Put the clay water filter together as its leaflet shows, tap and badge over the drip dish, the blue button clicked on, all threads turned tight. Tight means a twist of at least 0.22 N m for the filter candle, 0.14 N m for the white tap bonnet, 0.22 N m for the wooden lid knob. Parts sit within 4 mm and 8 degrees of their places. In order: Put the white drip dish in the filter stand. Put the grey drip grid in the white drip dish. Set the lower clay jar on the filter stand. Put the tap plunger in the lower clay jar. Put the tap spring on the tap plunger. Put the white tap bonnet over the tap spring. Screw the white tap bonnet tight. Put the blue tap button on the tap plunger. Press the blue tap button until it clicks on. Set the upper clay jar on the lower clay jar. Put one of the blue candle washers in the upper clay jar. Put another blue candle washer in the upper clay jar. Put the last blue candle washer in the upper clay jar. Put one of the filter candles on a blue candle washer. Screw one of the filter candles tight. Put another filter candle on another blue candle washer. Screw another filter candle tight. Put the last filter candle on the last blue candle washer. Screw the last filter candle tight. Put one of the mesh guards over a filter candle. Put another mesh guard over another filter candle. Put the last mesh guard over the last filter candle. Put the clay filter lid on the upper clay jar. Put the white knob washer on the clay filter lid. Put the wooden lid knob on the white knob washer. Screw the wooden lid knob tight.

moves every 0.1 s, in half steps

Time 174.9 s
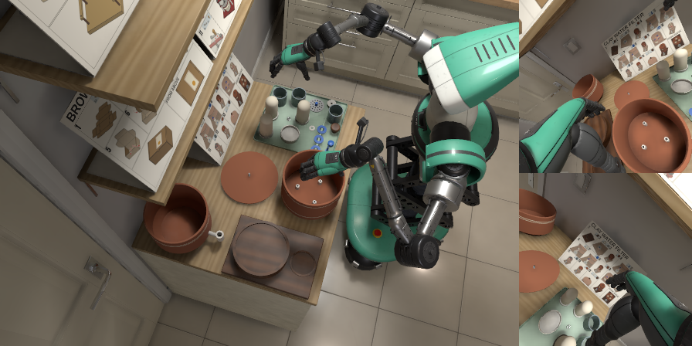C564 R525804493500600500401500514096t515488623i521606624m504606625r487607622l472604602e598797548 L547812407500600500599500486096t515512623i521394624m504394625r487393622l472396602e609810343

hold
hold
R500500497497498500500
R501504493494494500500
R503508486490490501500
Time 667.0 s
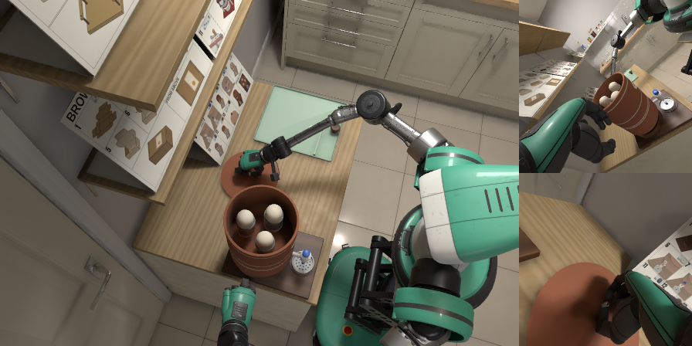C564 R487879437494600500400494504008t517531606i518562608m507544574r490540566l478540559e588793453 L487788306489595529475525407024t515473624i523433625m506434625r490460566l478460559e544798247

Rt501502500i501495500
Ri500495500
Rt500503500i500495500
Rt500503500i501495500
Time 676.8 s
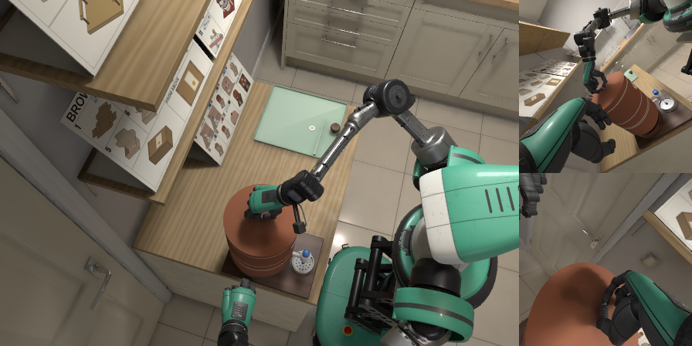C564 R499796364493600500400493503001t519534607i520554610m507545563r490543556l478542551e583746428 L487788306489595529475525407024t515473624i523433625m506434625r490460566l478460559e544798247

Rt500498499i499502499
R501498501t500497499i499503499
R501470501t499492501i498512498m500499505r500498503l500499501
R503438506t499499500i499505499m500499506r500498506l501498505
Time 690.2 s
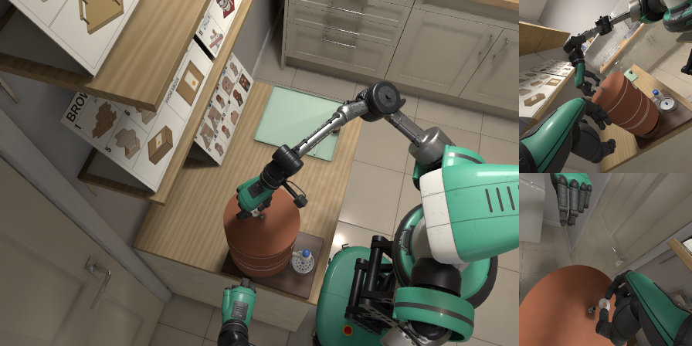C564 R494791365500600499411500454009t516530607i518562609m506545563r490543556l478542551e579754431 L487788306489595529475525407024t515473624i523433625m506434625r490460566l478460559e544798247

hold
hold
hold
R507498499
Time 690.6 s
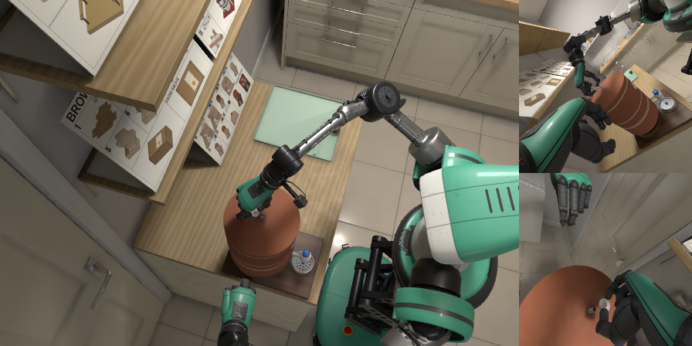C564 R494790365500600499411500454009t516530607i518562609m506545563r490543556l478542551e579754431 L487788306489595529475525407024t515473624i523433625m506434625r490460566l478460559e544798247

R516498496
R521498493
R520498492
R516500496
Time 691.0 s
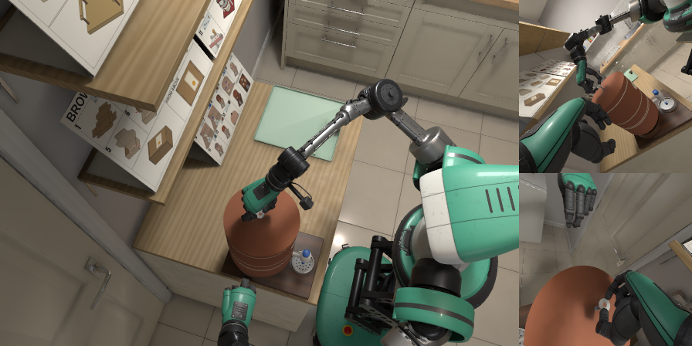C564 R498790363500600500411500454009t516530607i518562609m506545563r490543556l478542551e581753433 L487788306489595529475525407024t515473624i523433625m506434625r490460566l478460559e544798247

R511504497
hold
hold
hold
R501500499
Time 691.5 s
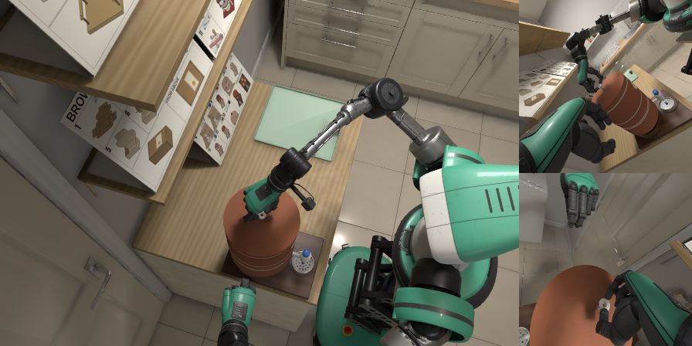C564 R499791363500600499411500454009t516530607i518562609m506545563r490543556l478542551e581753434 L487788306489595529475525407024t515473624i523433625m506434625r490460566l478460559e544798247

R501504499
R500508500
R501510501
R501510501
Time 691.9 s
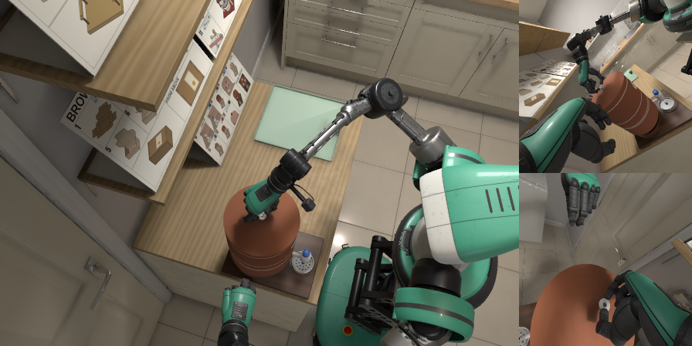C564 R499792363500600500411500454009t516530607i518562609m506545563r490543556l478542551e581754434 L487788306489595529475525407024t515473624i523433625m506434625r490460566l478460559e544798247

R500510500
R501510499
R501508499t501504498
R500506500
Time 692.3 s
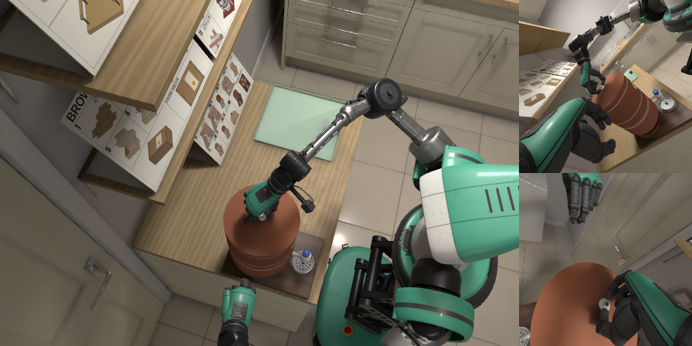C564 R499794363500600499411500454009t516530607i518562609m506545563r490543556l478542551e581754434 L487788306489595529475525407024t515473624i523433625m506434625r490460566l478460559e544798247

hold
hold
hold
R501498499500498500500t500502499i501496498
R501498499500496500500t500500499i500499500
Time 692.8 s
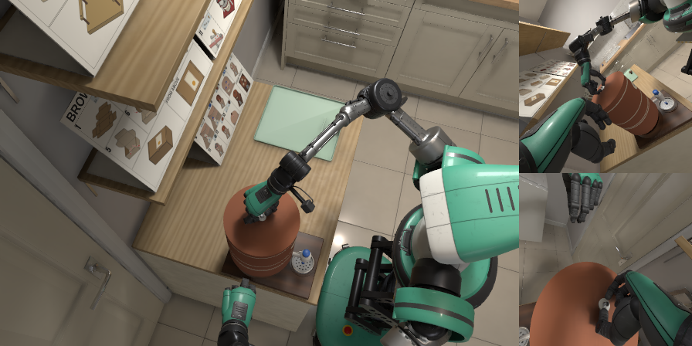C564 R499795363500600500411500454009t517530607i518562609m506545563r490543556l478542551e581755434 L487788306489595529475525407024t515473624i523433625m506434625r490460566l478460559e544798247

R501498499500498500500t500499500i500501500
R500494500500502500500t500498500i500502500e503492497
R500486500t500497500i500503500e504488496
R501476501t500493500i499508499m500499505r500499502l500500502e504488496
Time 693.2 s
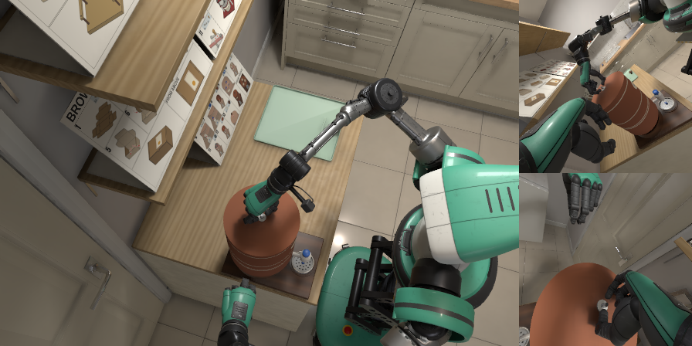C564 R499793363500600499411500454012t517528607i518564609m506545563r490543556l478542551e581754434 L487788306489595529475525407024t515473624i523433625m506434625r490460566l478460559e544798247

R501472501t500495500m500499506r500498506l500499503
R500474500m500500506r500498504
R501484499m500500506r500497504l501498505
R501494499t500500499m500500505r500498504l501499503
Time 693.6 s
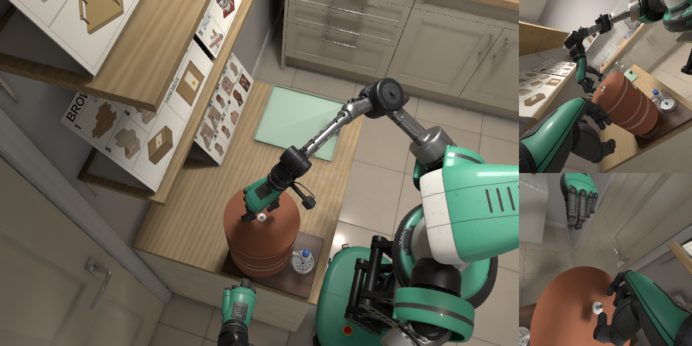C564 R499789363500600499411500454020t517523607i517571608m506544570r490541561l478540555e581752433 L487788306489595529475525407024t515473624i523433625m506434625r490460566l478460559e544798247

Rl500500503
Rm500500502l500500502
Rr500500502 L500498500
R500490500e493510504 L503490500e497498506
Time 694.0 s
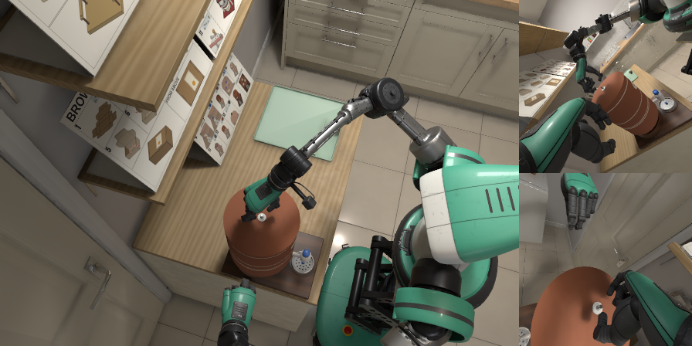C564 R499789363500600500411500453019t517523606i517571608m506544574r490539565l478540558e581752433 L487788305489595529475525407024t515473624i523433625m506434625r490460566l478460559e544798247

R501476499501500501500r500501501l501500501e486518506 L503476500e496492513
R503462500r500501501e484516504 L503460500e494478520
R501452501e484508499 L500450500e494468523
R501446501l500499501e486498494 L501446501e494462520
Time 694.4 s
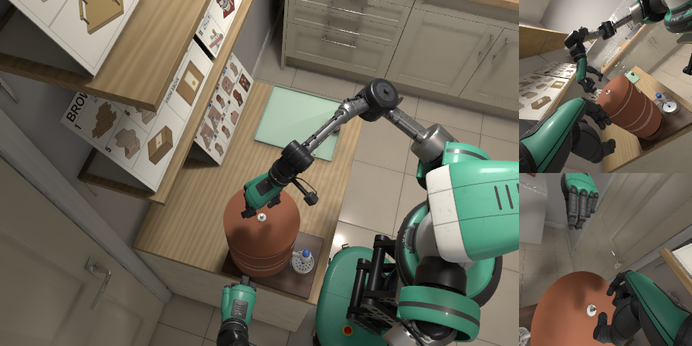C564 R499780363500600500411500454020t517523606i517571608m506544574r490540566l479540559e578755434 L487779306489595529475526407024t515473624i523433625m506434625r490460566l478460559e542794250

R500456500e492492494 L501456501e497464514
R501466499e493488496 L500466500e501468510
R499462499e494482494 L499462499e501464510
R500458500e494480494 L500456500e501460510
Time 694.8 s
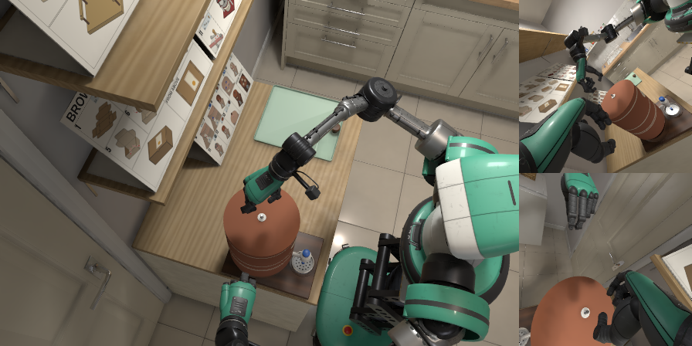C564 R499771363500600500411500454020t517523606i517571608m506544574r490540566l479539560e577752432 L487770305489595529475525407024t515473624i523433625m506434625r490460566l478460559e542786253

R500458500e494480494 L501458501e501460510
R500458500e494478494 L500458500e500460508
R500460500e494480492 L500460500e500462508
R500464500e493484493 L499462501e500464508
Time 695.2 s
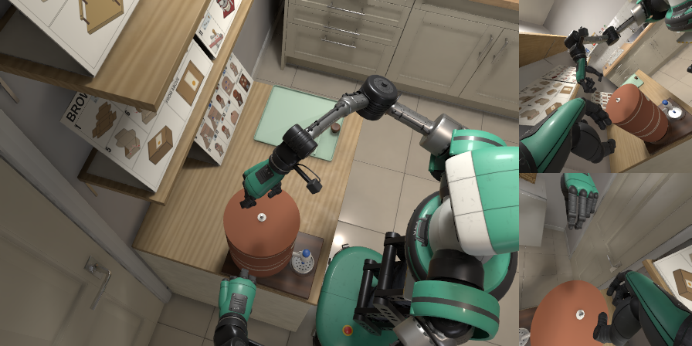C564 R499763363500600500411500454020t517523606i517571608m506544574r490540566l479539560e576748431 L487762305489595529475525407024t515473624i523433625m506434625r490460566l478460559e542778255

R500460500e493486490 L499460501e499462510
R500462500e492488489 L500460500e499464510
R500472500e490496490 L500472500e500472508
Re492506492 L500486500e501486507
